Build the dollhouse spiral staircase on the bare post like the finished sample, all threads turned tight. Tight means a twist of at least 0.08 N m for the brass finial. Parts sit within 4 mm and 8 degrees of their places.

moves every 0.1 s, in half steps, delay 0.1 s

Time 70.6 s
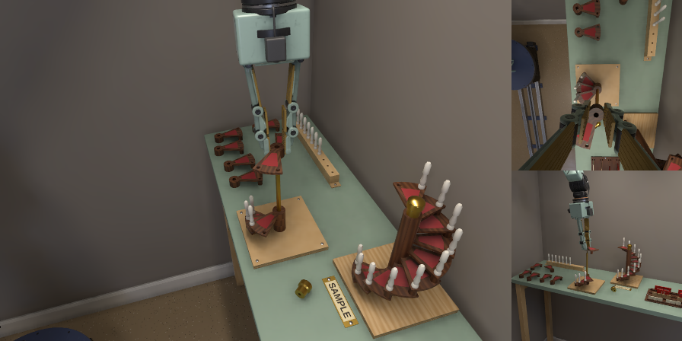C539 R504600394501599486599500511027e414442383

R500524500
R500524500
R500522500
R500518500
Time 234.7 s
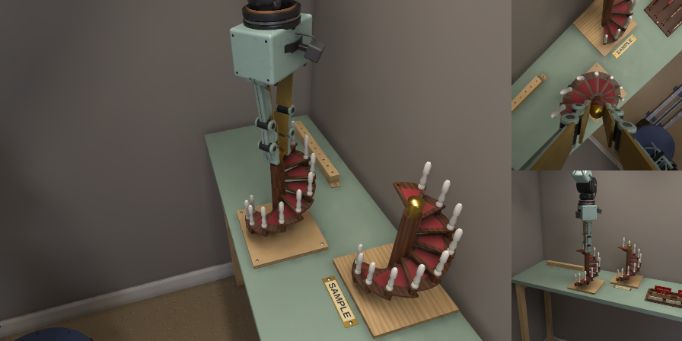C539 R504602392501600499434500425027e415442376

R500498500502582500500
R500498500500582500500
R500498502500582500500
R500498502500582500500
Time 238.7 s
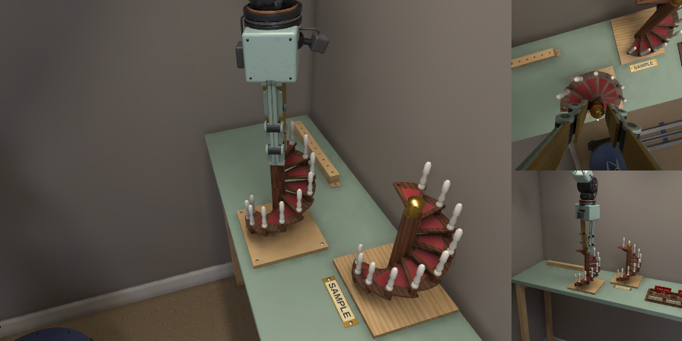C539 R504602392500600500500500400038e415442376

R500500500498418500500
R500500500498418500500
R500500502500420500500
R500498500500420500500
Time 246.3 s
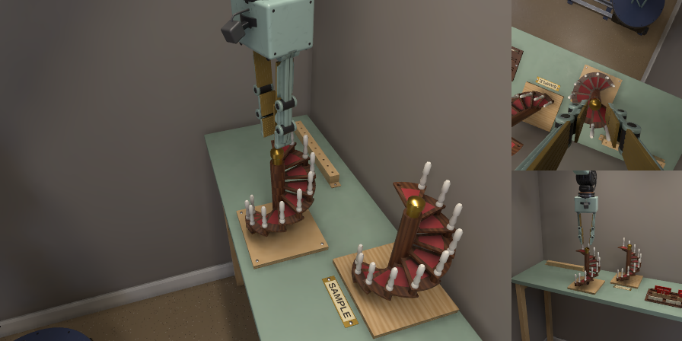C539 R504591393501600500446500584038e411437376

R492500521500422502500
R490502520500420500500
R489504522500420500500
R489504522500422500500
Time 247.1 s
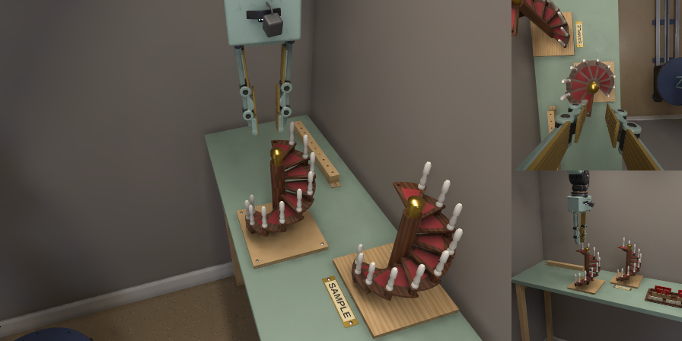C539 R500592402500600499401500485038e409436381

R491508523500422500500
R493508523500420500500
R494510521500420500500
R492512521502420500500
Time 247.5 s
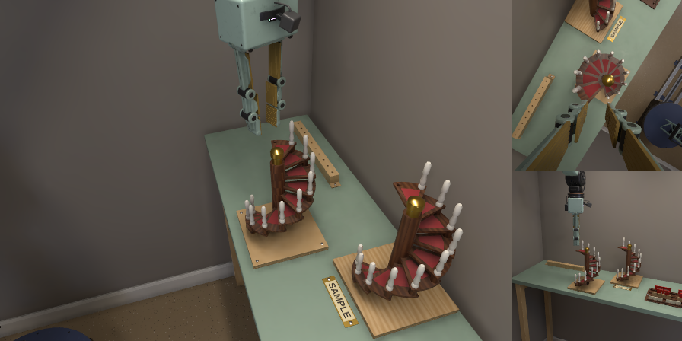C539 R498594407500600499426500433038e408436383

R491512523502422500500
R493514523500422500500
R493516523500420500500
R492524521500426500500
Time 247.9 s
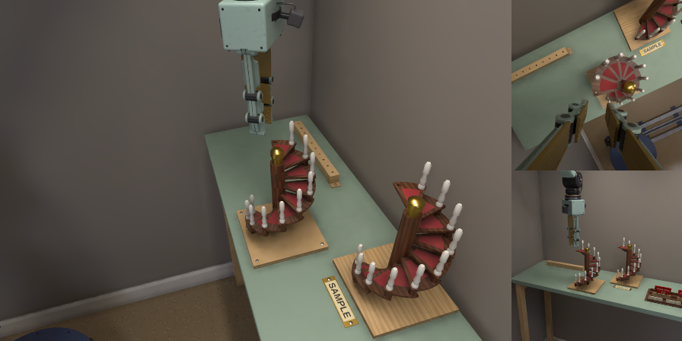C539 R497597412500600500475500403038e409437386

R493534515500438500500
R496542511500456500500
R499544506500478500500
R502534502500496500500
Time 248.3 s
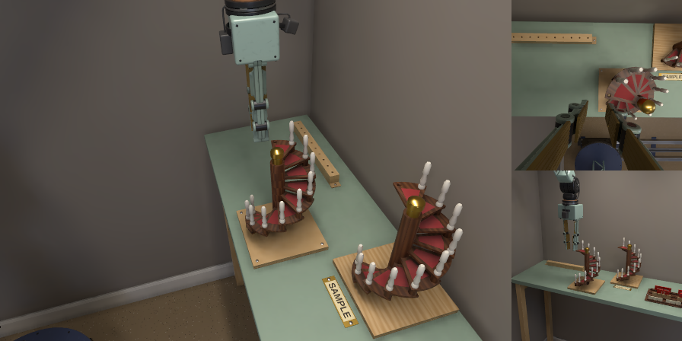C539 R495604415500600499515499401038e411440389

R505516503502506500500
R509502504502512500500
R510498502500512500500
R508500502500510500500
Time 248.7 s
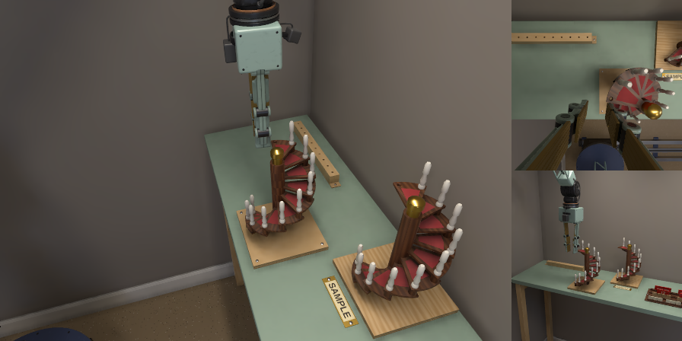C539 R497607415500600500510500400038e414444390

R505502503500508500500
R506500501500508498500
R506500501500508498500
R508498502500506498500
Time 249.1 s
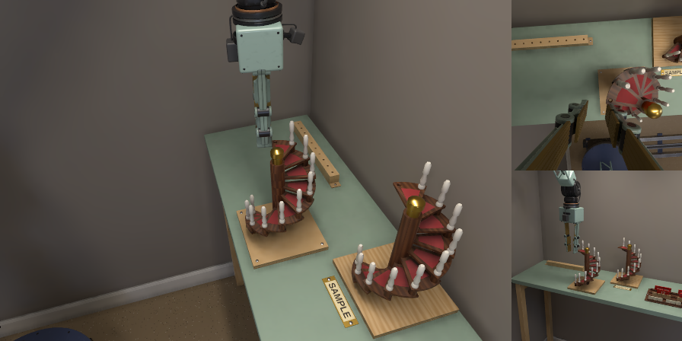C539 R498608416500600500504500400038e414444390

R508498502500504498500
hold
hold
R506498501500502500500
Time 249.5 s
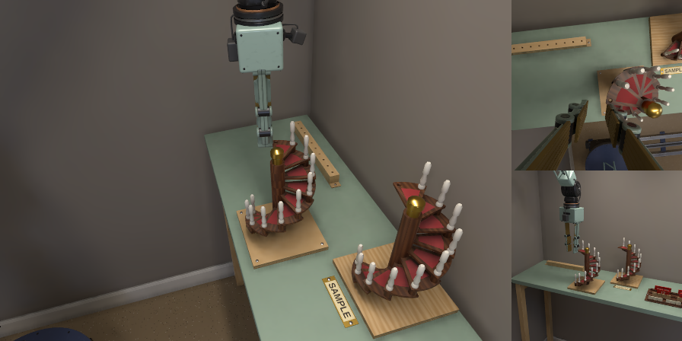C539 R498608416500600500501500400038e414445390

hold
R508500502500502498500
R506500501500502498500
hold
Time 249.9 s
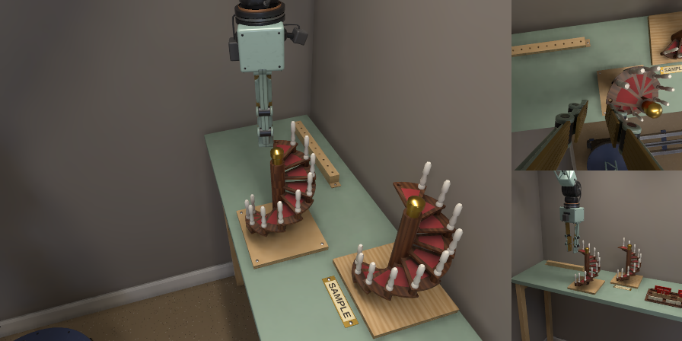C539 R499608416500600500499500400038e415445390

hold
hold
R498498500500494498500
R494498499500488498500
R490498498500484500500
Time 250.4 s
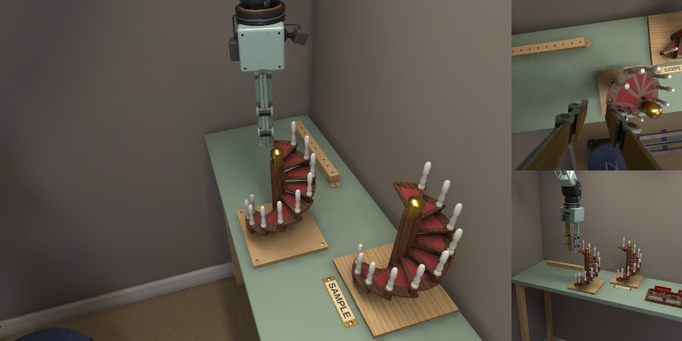C539 R499608416500600500499500400038e415445390

R488498498500486500500
R493486496500492500500
R497466495
R505450485500504500500
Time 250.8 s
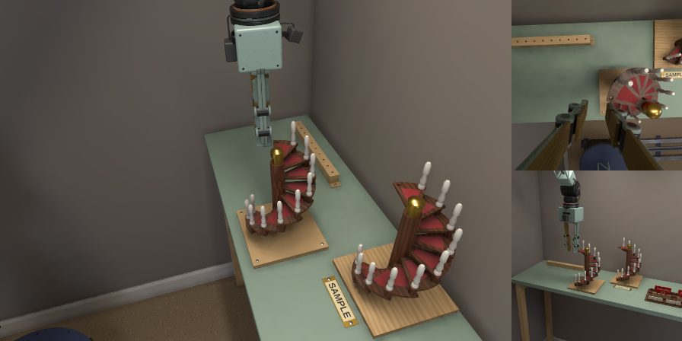C539 R497607416500600500508500400038e413443390

R511444467500510502500
R519444437500518502500
R528454412500522500500
R529472410500522500500
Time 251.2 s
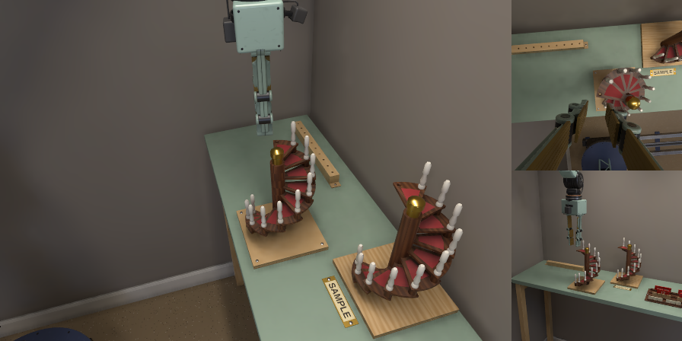C539 R499595409500600500502500400038e409438385

R524494425500520502500
R516526454498514502500
R507548477498506500500
R502550492
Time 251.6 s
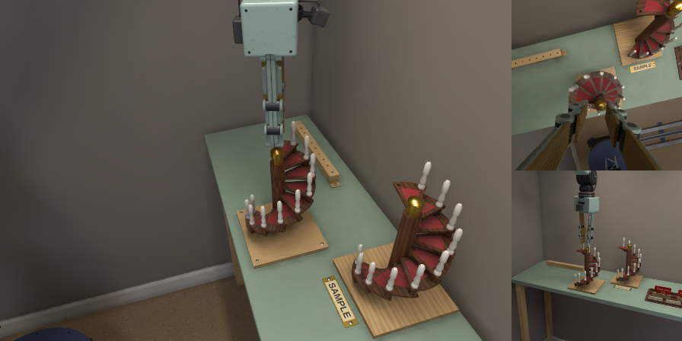C539 R504594393499600501488501401038e412438375

R500542498
R500524500
hold
hold
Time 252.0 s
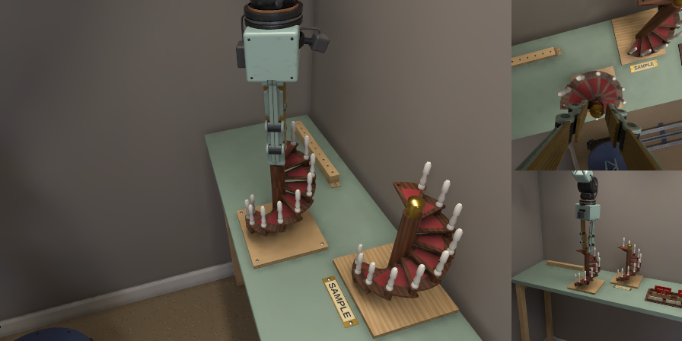C539 R504602392500600500487500401038e415442376

hold
hold
R500500500500502500477
hold
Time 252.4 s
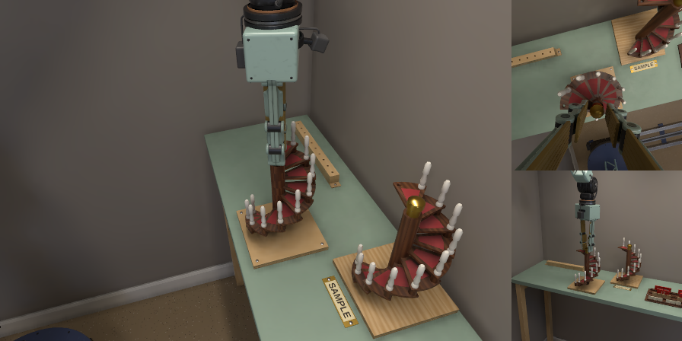C539 R504602392500600500487500401038e415442376

hold
hold
hold
hold
R500500502500518500500
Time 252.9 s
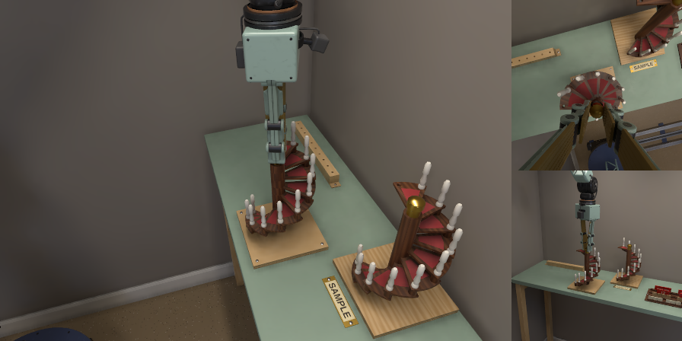C539 R504602392500600500486500401027e415442376

R500500502500550500500
R500500502500576500500
R500500500500586500500
R500500500500588500500
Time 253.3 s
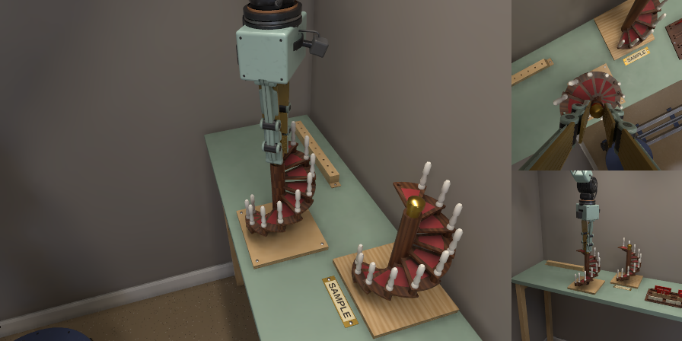C539 R504602392500600500458500409027e415442376

R500500502500588500500
R500500502502586500500
R500500500500586498500
R502500500500570498500
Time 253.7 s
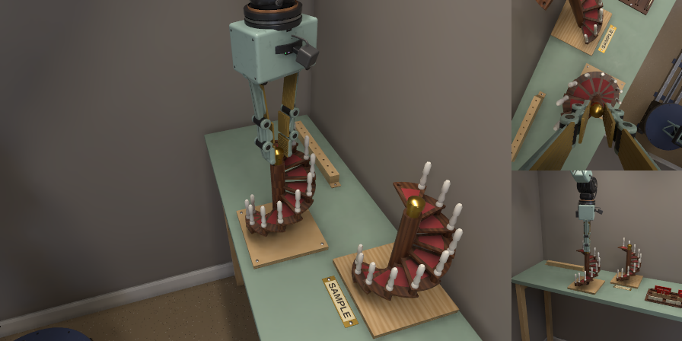C539 R504602392500600499413499451027e415442376

R500500500500538500500
hold
hold
R500498500500502500519
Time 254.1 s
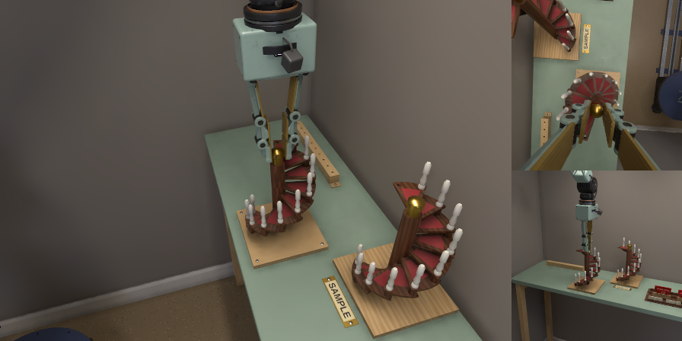C539 R504602392500600500402500480026e415442376

hold
hold
R500500500
hold
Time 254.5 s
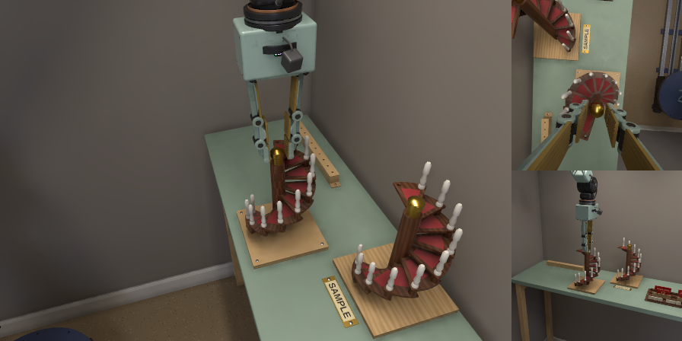C539 R504602392500600500402500481045e415442376

hold
R500498500
R500488500
R500474500
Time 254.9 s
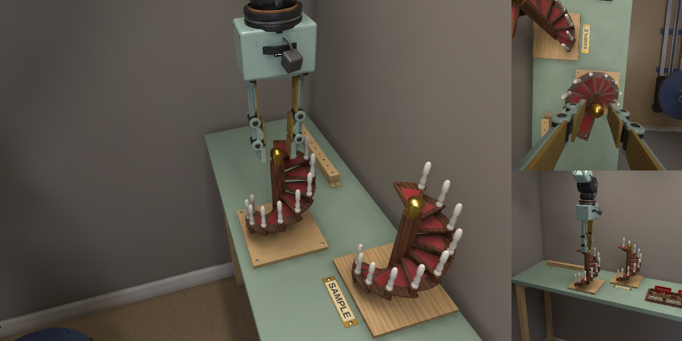C539 R504602392500600500402500481046e415442376

R500448500
R500426500
R500412500
R500412500
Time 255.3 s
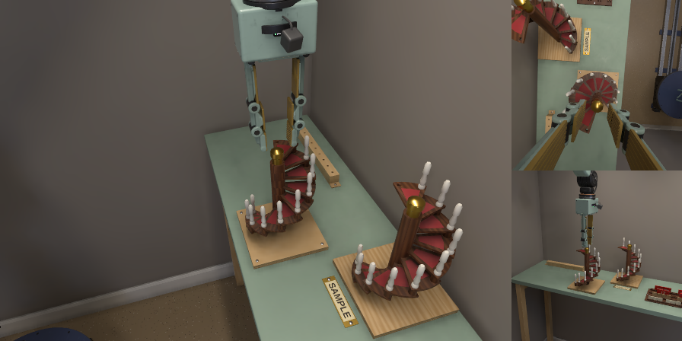C539 R504592392500600500402500481046e411437375

R502434500
R500460500
R500484500
hold
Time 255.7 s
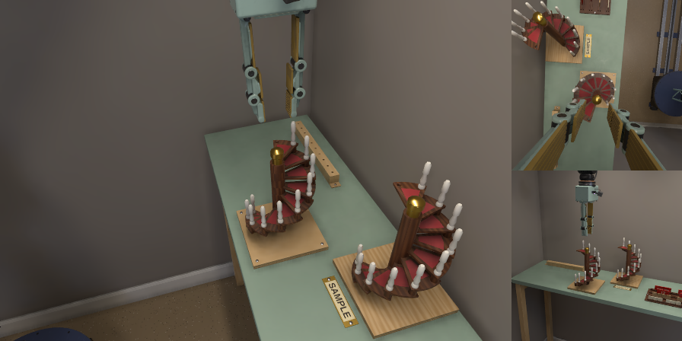C539 R504578392500600500402500481046e405431374

hold
hold
R500500500
hold
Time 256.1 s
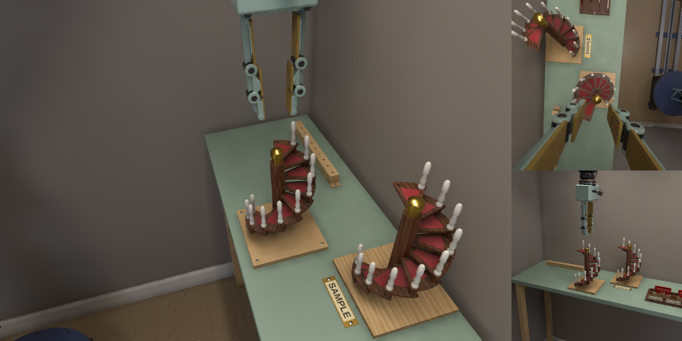C539 R504577392500600500402500481046e405431374

hold
hold
hold
hold
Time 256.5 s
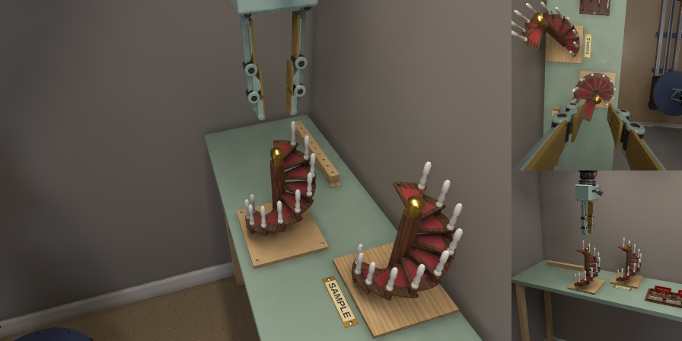C539 R504577392500600500402500481046e405431374

hold
hold
hold
hold
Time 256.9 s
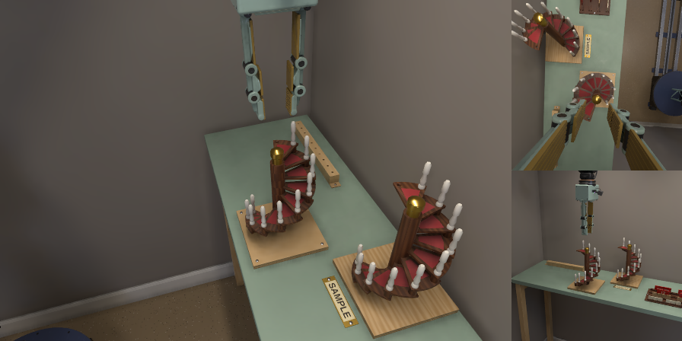C539 R504577392500600500402500481046e405431374

done
